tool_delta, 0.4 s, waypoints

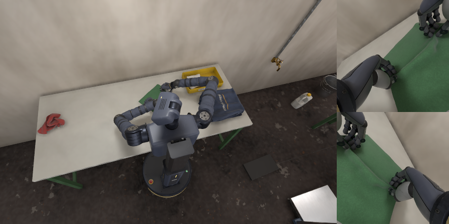R 23 1355 992, -5 100 2, -89 -5 45, 6, tips 16 41 122, 21 61 124, 4 63 124, -13 60 122, -28 62 110. L -95 1355 849, -3 100 5, 60 5 -80, 3, tips 16 -42 122, 21 -60 125, 4 -61 124, -13 -57 122, -27 -59 109. Base. Camera 2170, 4 87 50, 100 -5 0

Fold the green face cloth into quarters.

R498497500501500500494t500509497i500493498m500496499r500498500l501498500 L499501500499499500497t500492497i500507498m500503499r500500500l500500500 B500500500
